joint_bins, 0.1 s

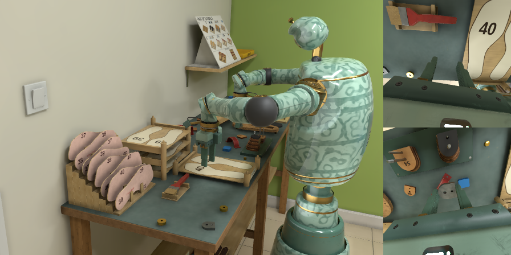R joints 87 34 -84 119 122 -116 -59, 395 -109 118, 0 1 -100, -3 100 1, 39. L joints 115 78 -116 124 117 -95 65, 376 357 107, 1 -1 -100, -16 -99 1, 45. Torso joints 331. Base. Camera -67 1599 645, 36 -88 -30, -92 -39 2

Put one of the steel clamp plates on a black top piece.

128 128 131 137 134 122 105 67 126 135 130 114 129 127 126 105 128 128 128 128
